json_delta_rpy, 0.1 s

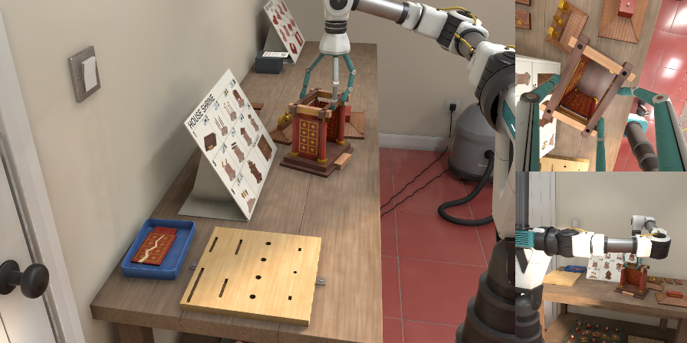R 434 -499 179, 0 0 -100, -95 32 0, 106, tips 0 -95 200, 37 20 199, -37 20 200. Base. Camera 334 907 724, 20 -85 -49, -98 -22 -2

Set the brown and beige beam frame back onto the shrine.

{"arm": {"position": {"x": 0.3, "y": 0.1, "z": -2.2}, "grip": 0.52}}
